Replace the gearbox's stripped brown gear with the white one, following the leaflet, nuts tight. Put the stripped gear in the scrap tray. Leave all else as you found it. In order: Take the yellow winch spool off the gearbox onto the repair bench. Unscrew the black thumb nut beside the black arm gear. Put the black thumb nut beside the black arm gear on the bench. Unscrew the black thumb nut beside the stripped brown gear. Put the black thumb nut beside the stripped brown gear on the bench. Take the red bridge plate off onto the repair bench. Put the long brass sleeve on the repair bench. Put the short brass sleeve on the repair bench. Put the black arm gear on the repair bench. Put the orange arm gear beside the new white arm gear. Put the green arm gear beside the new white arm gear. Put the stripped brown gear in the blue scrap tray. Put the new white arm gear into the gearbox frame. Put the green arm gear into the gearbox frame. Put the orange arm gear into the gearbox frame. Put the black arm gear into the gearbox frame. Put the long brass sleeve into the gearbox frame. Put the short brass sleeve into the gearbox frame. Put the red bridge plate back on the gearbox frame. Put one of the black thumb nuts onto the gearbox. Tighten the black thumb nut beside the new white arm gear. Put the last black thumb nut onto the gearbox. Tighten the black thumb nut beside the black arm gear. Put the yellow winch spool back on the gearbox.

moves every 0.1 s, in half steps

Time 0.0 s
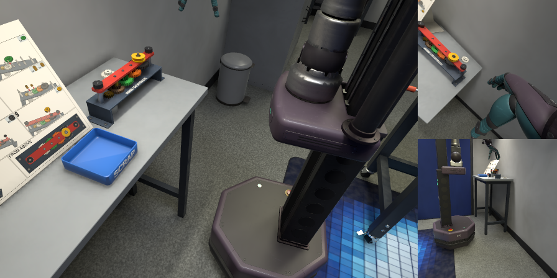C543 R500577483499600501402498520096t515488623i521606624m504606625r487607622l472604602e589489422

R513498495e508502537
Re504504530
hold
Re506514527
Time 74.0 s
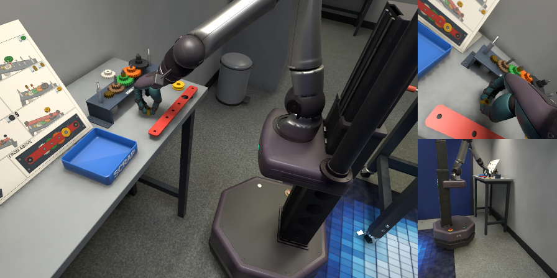C543 R469629414500600500408500539006t515535624i524556625m506556625r490542556l478542551e567532444

hold
hold
hold
R504500501t499507498m500497499
Rt500503499i500498499m500498499
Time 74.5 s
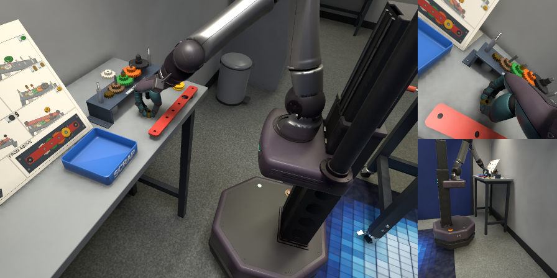C543 R469631414500600500408500539006t515535624i524556625m506556625r490542556l478542551e565533444

Rt500499500i500501500m500501500
Rt500497500i500503500m500503500
Rt500496500i500505500m500505500
Rt500492500i500509500m500510500r500498502l500499502
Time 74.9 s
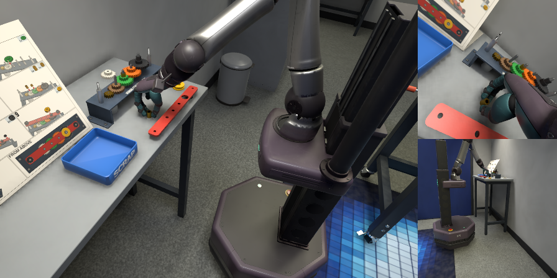C543 R470631414500600500408500539013t515531624i524560625m506560625r490542556l478542551e565533444

Rt500495500r500499504l500499503
Rm500505500l501497504
Rr500499506l501499505
Rl500500503
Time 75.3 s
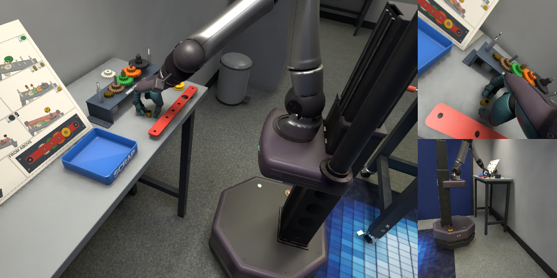C543 R470631414500600500408500539024t515527624i524566625m506566625r490540562l479539556e565533444

R502496502r500499505l500500503
R502476502r500500502
R502446502r500500502l500500502
R501412504l500500501e516498509
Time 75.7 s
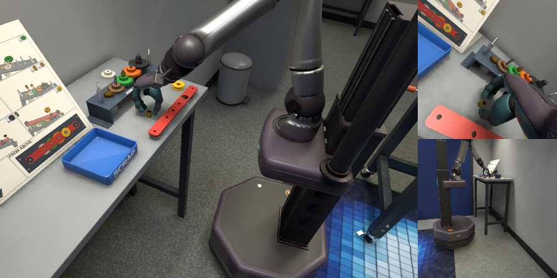C543 R469626414500600500408500539024t515527624i524566625m506566625r490540566l478539559e567532443

R498388509e523498512
R486382521e510504520
R474388532e490512531
R458412546e463522547
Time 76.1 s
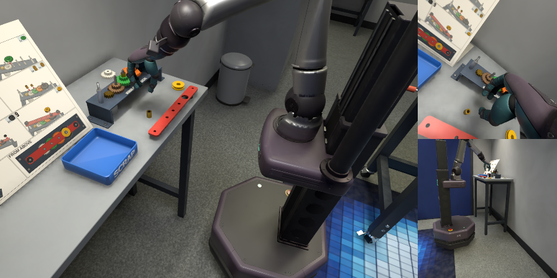C543 R466608417500600500408500539024t515527624i524566625m506566625r490540566l478539559e574530442

R445440559e441532557
R433472569e419542564
R426494575e410550566
R432514567e412550557
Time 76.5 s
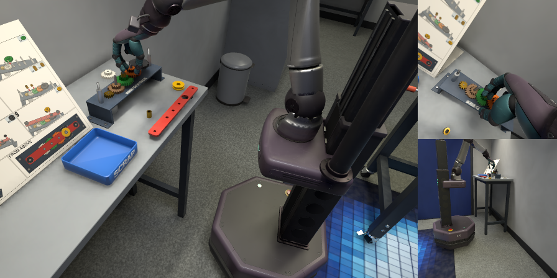C543 R454603428500600500408500539024t515527624i524566625m506566625r490540566l478539559e567534450

R450530553e424546547
R472538532e440536533
R489538517e452530522
R499530506
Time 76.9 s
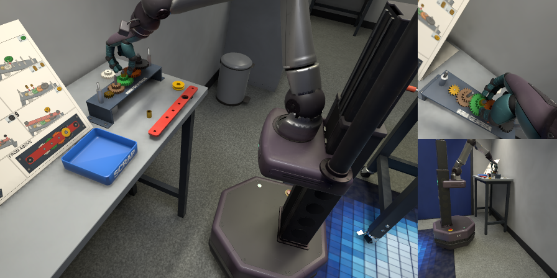C543 R448609433500600500408500539024t515527624i524566625m506566625r490540566l478539559e561538455

hold
hold
hold
R502500500
hold
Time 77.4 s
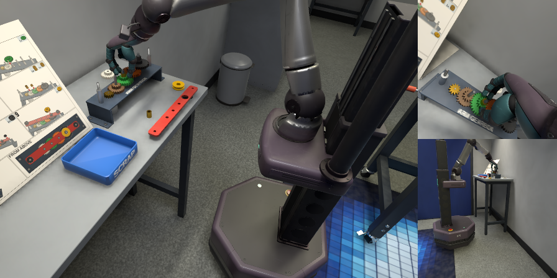C543 R448610433500600500408500539024t515527624i524566625m506566625r490540566l478539559e560539455

hold
Rt500504500i500496500m500495500
hold
Rt500504500i500496500m500495500
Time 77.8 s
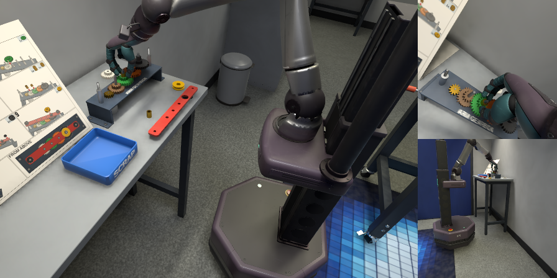C543 R448610433500600500408500539017t515530624i524563625m506562625r490540566l478539559e560539455

Rt500503500i500496500m500495500
Rt500503500i500496500m500495500
Rt500503500i500496500m500495500
Rt500504500i500495500m500495500
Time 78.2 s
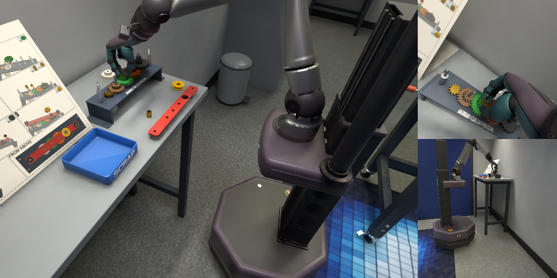C543 R448610433500600500408500539010t515533624i524559625m506557626r490540566l478539559e560539455

Rt500499500i500495500m500500499
Ri500495500m500501500
Rt500504499i499499499m500497499r500500499
Rt501509498i499498498m500494498r500500497l501500498
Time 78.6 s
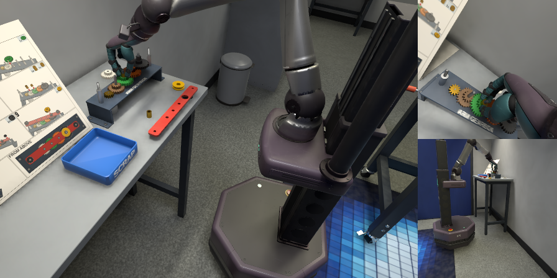C543 R448610433500600500408500539009t515533624i524556626m506557626r490540566l478539559e560539455

Rt500507498m500495498
R504494501t500507498i499497499r500500497l501500497
R504478501i499496499r500500497
R504460501l500500498
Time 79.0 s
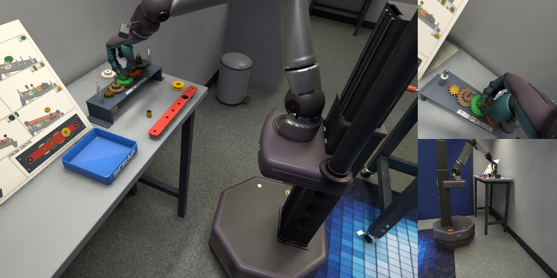C543 R448609433500600500408500539007t516534624i524557625m507556625r491540562l479539556e560539455

R504448501r500500497l500500498
R508444500r500500497l500500498
R519448494i499497499l500501498
R538456488r499501498e506496501
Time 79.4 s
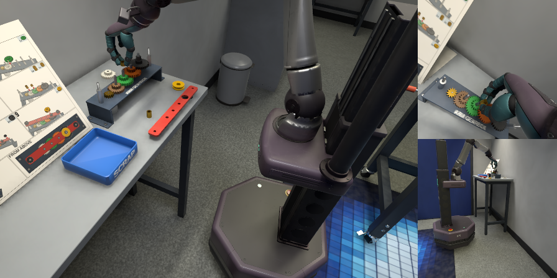C543 R449600433500600500408500539007t516534624i524556625m507556625r491540559l479540554e563537453

R570466475e534484489
R595480466l500501499e557476478
R607498463t499506498r500502499e567474468
R601524466e557482472
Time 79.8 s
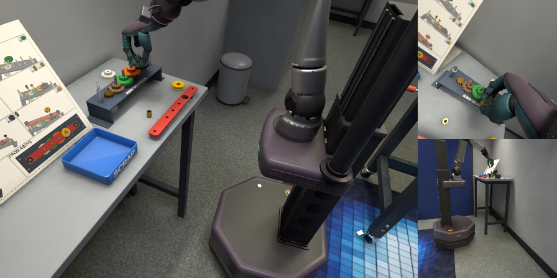C543 R463598427500600500408499539007t515534624i524557625m507556625r490541558l478541553e575531447

R584558474t499508498m499496499e533490483
R567586480i499496499r500501499l500501499e505498493
R547608488t500509498m500496498
R529620492m500495498r500501499
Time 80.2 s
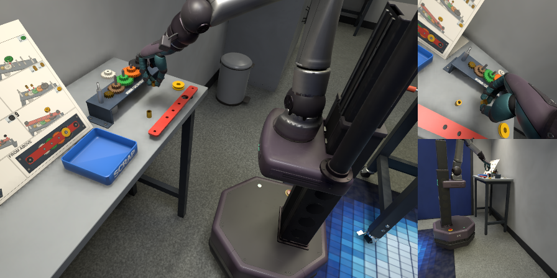C543 R473612424500600500408500539006t515535624i523557625m506556625r490543557l478542552e582529441

R516616497l500500499
R510602498r500500499
R506578501
R506554501t499508497
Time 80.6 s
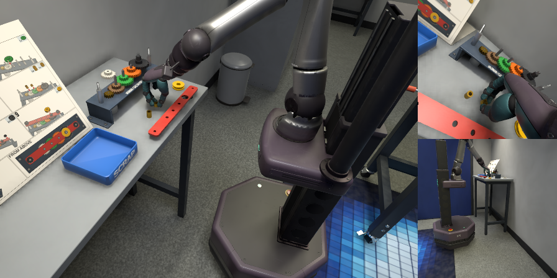C543 R473629423500600500408500539006t515535624i523557625m506555626r490543556l478542551e575530442

R504530501
hold
hold
hold
Ri500497499m500496498
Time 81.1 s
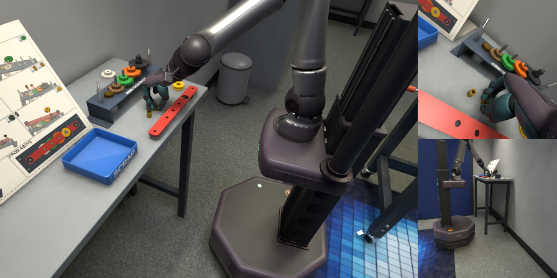C543 R473632423500600500408500539006t515534624i523556625m506555625r490543556l478542551e572531442

Rt500504499i500499499m500498499
Rt500499500i500501500m500501500
Rt500497500i500503500m500503500
Rt500495500i500505500m500505500
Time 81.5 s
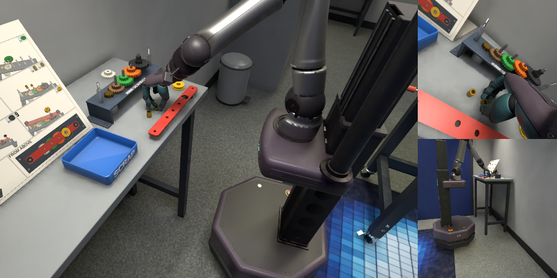C543 R473632423500600500408500539009t515533624i524558625m506557625r490543556l478542551e572531442

Rt500487500i501514500m500516500r500499502l500499501
Rt500485500i500515500m500517500r500498506l501498505
Rt500486501i499514500m500516500r500499505l501499504
Rt500490500i499509500r500499503l501498504
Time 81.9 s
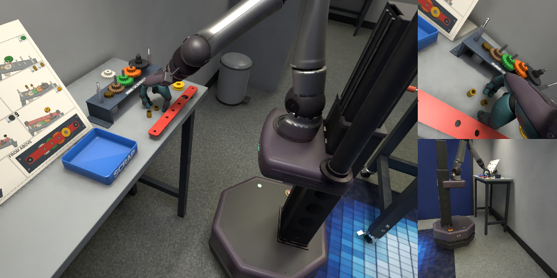C543 R474632423500600500408500539040t515519624i523573625m506575625r490541561l478540555e572531442

Rt500497501i499506500m500506500r500499506l500499504
Rt500505500i501500500m500499500r500499505l500499504
Rt500513499i500495500m500495500r500500502l500500502
Rt501516498i500493500m500492499r500500497l501501498
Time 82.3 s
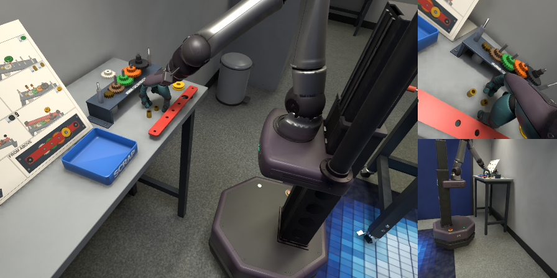C543 R474632423500600500408500539035t515524624i523573625m506574625r490540565l478539559e572531442

hold
Ri500497500r500500497
Rt499492501i500499500m500500501r500500499
Rt499491502r500501503l500500502
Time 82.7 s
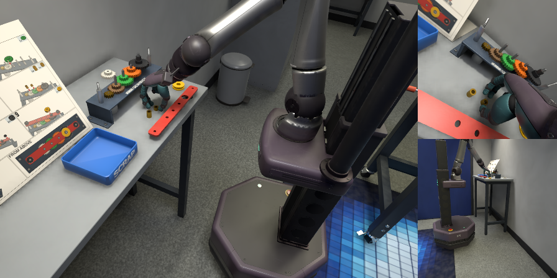C543 R473632423500600500408500539026t515529623i523571625m506570625r490540562l479540556e572531442

Ri501499501r500500504
R504498501t500496501
R504474501l500500502e486510523
R504440501t500497500e507502515
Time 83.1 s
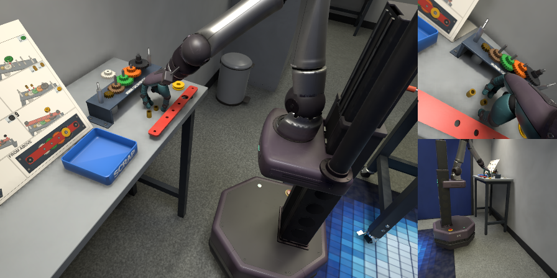C543 R474630423500600500408500539032t515523624i524570626m506570625r490540566l479540559e573530442

R503400505t500499500e528498508
R504374511l500499501e537498509
R499366523t500501500i499501499l500499500e528504525
R491368535e511510543
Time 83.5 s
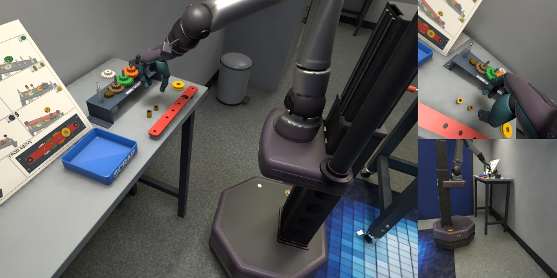C543 R472611425500600500408500539032t515523624i524570625m506570625r490540566l479539560e582529440

R482388553
R471414567
R460448584
R449476597
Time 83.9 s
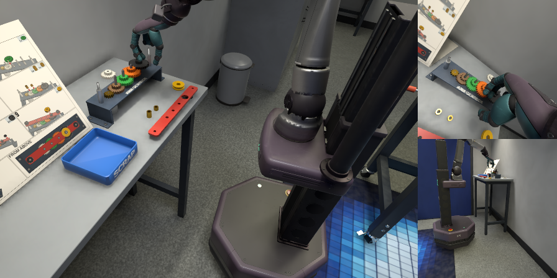C543 R466597436500600500408500539032t515523624i523571625m506570625r490540566l479539560e583531447

R445500599
R447518597
R462532573
R479544545
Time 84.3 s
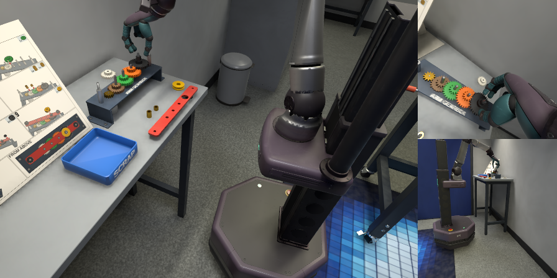C543 R457601451500600499408501539032t515523624i523571625m506570625r490540566l479539560e575535457

R492548522
R500546508
R503534504
hold
